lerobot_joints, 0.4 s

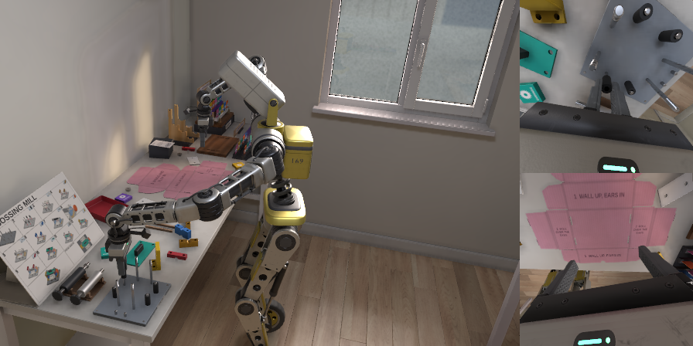R joints -7 127 -7 122 117 -60 25, 330 -370 231, 0 0 -100, 0 -100 0, 110. L joints 73 50 -82 54 84 -80 4, 530 435 79, -1 0 -100, 0 100 0, 17. Torso joints 449. Base. Camera 160 1677 1072, -5 -90 -44, -100 2 6
{"right_j1.pos": -7.2, "right_j2.pos": 127.2, "right_j3.pos": -6.6, "right_j4.pos": 122.1, "right_j5.pos": 117.0, "right_j6.pos": -59.8, "right_j7.pos": 24.8, "right_grip.pos": 100, "left_j1.pos": 72.9, "left_j2.pos": 49.8, "left_j3.pos": -82.3, "left_j4.pos": 54.3, "left_j5.pos": 84.2, "left_j6.pos": -79.7, "left_j7.pos": 4.4, "left_grip.pos": 15, "t1.pos": 448.5, "forward.pos": 0.0, "left.pos": 0.0, "turn_left.pos": 0.0}

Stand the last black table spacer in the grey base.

{"right_j1.pos": -7.3, "right_j2.pos": 127.2, "right_j3.pos": -6.6, "right_j4.pos": 122.1, "right_j5.pos": 117.0, "right_j6.pos": -59.8, "right_j7.pos": 24.9, "right_grip.pos": 100, "left_j1.pos": 71.2, "left_j2.pos": 48.5, "left_j3.pos": -84.8, "left_j4.pos": 52.0, "left_j5.pos": 85.7, "left_j6.pos": -75.4, "left_j7.pos": 3.5, "left_grip.pos": 7, "t1.pos": 448.9, "forward.pos": 0.0, "left.pos": 0.0, "turn_left.pos": 0.0}
